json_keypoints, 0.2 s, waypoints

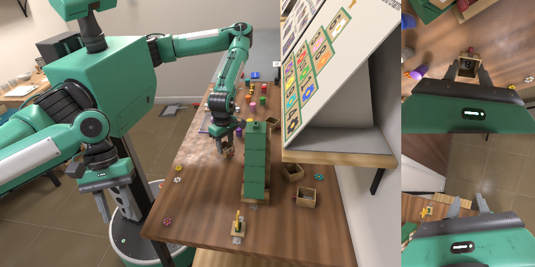R 408 -427 247, 24 -35 -91, -84 -55 -1, 40. L 468 67 52, 0 0 -100, -45 -89 0, 47. Base. Camera 781 -629 697, -41 69 -59, 90 41 -14
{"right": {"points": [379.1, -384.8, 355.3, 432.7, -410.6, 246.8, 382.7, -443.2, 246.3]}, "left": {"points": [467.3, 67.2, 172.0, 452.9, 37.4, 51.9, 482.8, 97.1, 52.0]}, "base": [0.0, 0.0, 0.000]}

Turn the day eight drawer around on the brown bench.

{"right": {"points": [379.1, -385.1, 355.4, 432.7, -410.8, 246.9, 382.6, -443.4, 246.4]}, "left": {"points": [464.8, 64.5, 173.8, 446.0, 44.8, 53.5, 485.0, 86.3, 54.1]}, "base": [0.1, 0.0, 0.000]}
